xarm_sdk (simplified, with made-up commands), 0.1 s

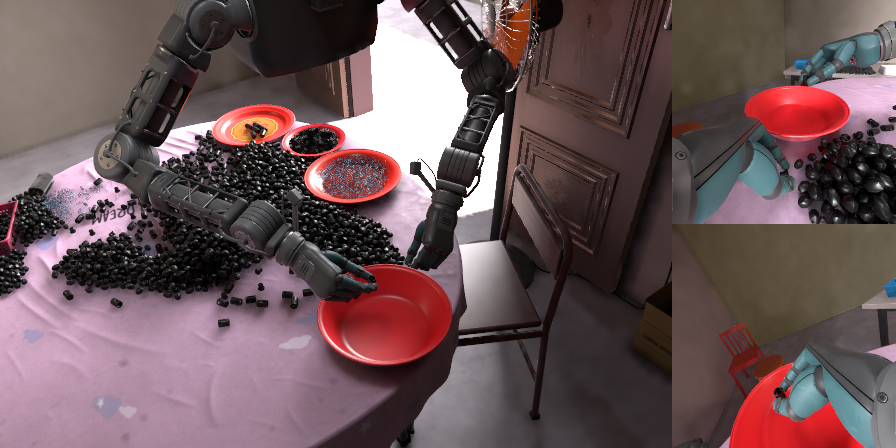R 550 -218 113, 26 80 -54, 95 -31 0, 3, tips 15 35 124, 16 60 125, 7 45 65, -10 42 58. L 482 -73 22, -25 -45 -86, -87 49 0, 3, tips 15 -32 124, 16 -57 125, 7 -44 68, -10 -41 61. Base. Camera 1154 -585 807, -70 36 -62, 52 85 -9
right.set_servo_cartesian([549.6, -217.7, 113.2, -179.8, -57.0, 71.8])
right.set_gripper_position(25)
right.move_thumb(15.1, 34.7, 124.1)
right.move_index(15.5, 60.4, 125.4)
right.move_middle(6.8, 44.8, 64.7)
right.move_ring(-9.9, 42.2, 57.5)
left.set_servo_cartesian([482.2, -73.4, 22.3, 179.7, -30.9, -119.0])
left.set_gripper_position(29)
left.move_thumb(15.1, -32.3, 123.9)
left.move_index(15.9, -57.4, 125.5)
left.move_middle(6.8, -43.6, 67.9)
left.move_ring(-10.0, -41.3, 60.7)
base.move(0.0, 0.0, 0.0)

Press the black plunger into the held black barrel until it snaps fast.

right.set_gripper_position(0)
right.move_thumb(15.4, 40.4, 122.4)
right.move_index(16.4, 53.9, 123.5)
right.move_middle(6.7, 44.8, 64.9)
right.move_ring(-9.9, 42.5, 56.8)
left.set_servo_cartesian([482.3, -73.3, 22.6, 179.6, -30.9, -118.9])
left.set_gripper_position(4)
left.move_thumb(15.4, -36.3, 122.8)
left.move_index(16.1, -53.7, 124.4)
left.move_middle(6.8, -43.6, 67.7)
left.move_ring(-10.0, -41.4, 60.7)
